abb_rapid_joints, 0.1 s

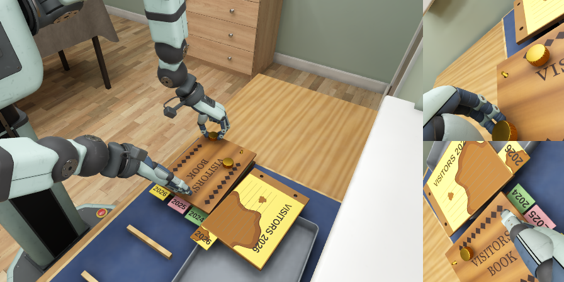R joints 93 7 57 106 7 30 82, 432 179 145, 21 98 -4, 32 -10 -94, 25, tips 46 87 62, 22 121 81, 4 128 86, -15 117 88. L joints 123 8 -15 131 3 43 19, 398 342 71, -1 0 -100, -86 -50 1, 20, tips 13 -24 104, 20 -58 106, 5 -57 105, -8 -35 48. Torso joints 731. Base. Camera 717 -154 595, -40 61 -68, 84 55 1
T_ROB_R: MoveAbsJ [93.3,6.8,57.2,106.4,7.2,30.2,81.9], vmax, fine, tool0;
T_ROB_R: g_MoveTo 25.1;
T_ROB_R: Set_thumb [46.5,87.1,62.0];
T_ROB_R: Set_index [22.1,121.4,80.7];
T_ROB_R: Set_middle [3.5,128.2,85.8];
T_ROB_R: Set_ring [-14.5,116.8,87.7];
T_ROB_L: MoveAbsJ [123.2,8.2,-15.3,131.0,2.9,43.1,19.0], vmax, fine, tool0;
T_ROB_L: g_MoveTo 20.3;
T_ROB_L: Set_thumb [13.0,-24.2,103.8];
T_ROB_L: Set_index [20.2,-57.6,105.5];
T_ROB_L: Set_middle [4.7,-56.7,104.7];
T_ROB_L: Set_ring [-8.1,-35.0,47.9];
Set_torso [731.3];
Set_base [0.0,0.0,0.0];

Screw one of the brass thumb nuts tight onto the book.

T_ROB_R: MoveAbsJ [92.9,6.8,57.0,106.0,6.9,29.8,81.7], vmax, fine, tool0;
T_ROB_R: g_MoveTo 28.2;
T_ROB_R: Set_thumb [46.6,87.1,62.0];
T_ROB_R: Set_index [22.2,122.5,79.9];
T_ROB_R: Set_middle [-0.3,133.4,79.3];
T_ROB_R: Set_ring [-14.7,121.8,81.6];
T_ROB_L: MoveAbsJ [124.3,17.9,-22.0,129.7,-18.8,42.4,-16.1], vmax, fine, tool0;
T_ROB_L: g_MoveTo 5.7;
T_ROB_L: Set_thumb [12.8,-33.0,101.7];
T_ROB_L: Set_index [19.0,-49.9,104.1];
T_ROB_L: Set_middle [4.8,-52.2,103.5];
T_ROB_L: Set_ring [-8.1,-35.3,47.5];
Set_base [-0.1,0.0,0.0];
